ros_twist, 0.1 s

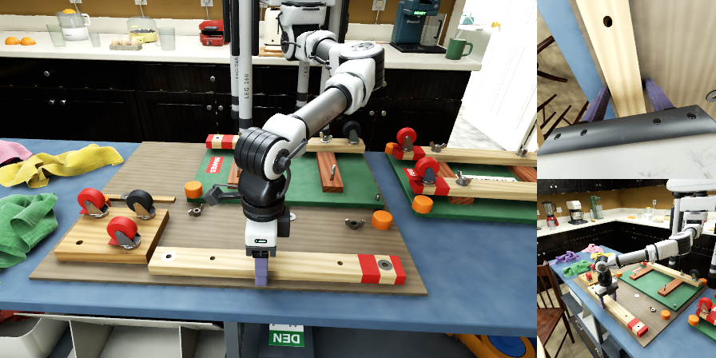R 843 -243 824, 0 0 -100, -97 25 0, 63. Base. Camera 1240 -329 1263, -82 19 -54, 22 98 2

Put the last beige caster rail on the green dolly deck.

twist: {linear: {x: 0.000, y: 0.000, z: 0.000}, angular: {x: 0.00, y: 0.00, z: 0.00}}
gripper: {position: 0.023}
cmd_vel: {linear: {x: 0.000, y: 0.000}, angular: {z: 0.00}}
